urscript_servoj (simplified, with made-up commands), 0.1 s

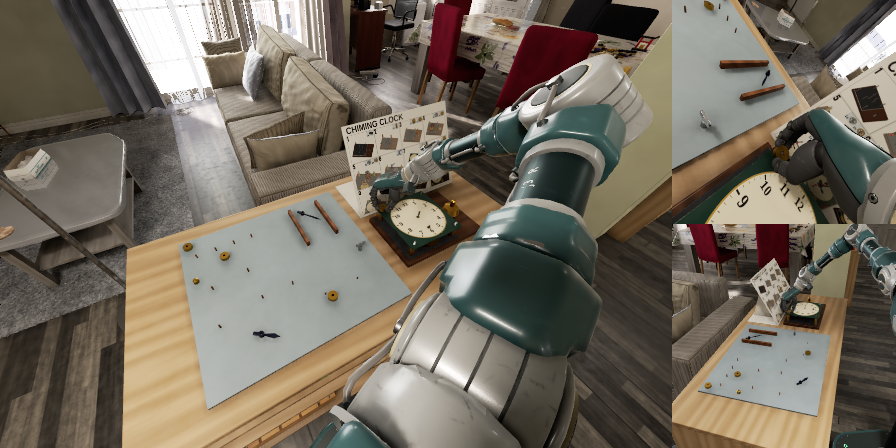R joints -9 106 -44 80 3 26 93, 385 -601 88, 0 0 -100, 99 14 0, 17, tips 15 29 124, 24 59 125, 6 64 127, -10 43 56, -22 41 51. Torso joints 654. Base. Head -49 47. Camera 105 -65 645, 45 -51 -73, -75 -66 0
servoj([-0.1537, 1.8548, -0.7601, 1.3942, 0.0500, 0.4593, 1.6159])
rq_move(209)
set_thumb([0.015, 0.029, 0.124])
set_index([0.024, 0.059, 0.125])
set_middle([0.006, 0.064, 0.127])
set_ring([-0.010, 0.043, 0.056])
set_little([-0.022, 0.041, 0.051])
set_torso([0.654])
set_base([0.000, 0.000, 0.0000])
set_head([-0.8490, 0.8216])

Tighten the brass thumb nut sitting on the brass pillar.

servoj([-0.2193, 1.7863, -0.6320, 1.2494, -0.0884, 0.6863, 1.5313])
rq_move(205)
set_thumb([0.015, 0.029, 0.123])
set_index([0.024, 0.060, 0.125])
set_middle([0.005, 0.065, 0.127])
set_ring([-0.011, 0.043, 0.056])
set_little([-0.021, 0.041, 0.052])
set_base([0.000, 0.000, -0.0005])
set_head([-0.8470, 0.8219])
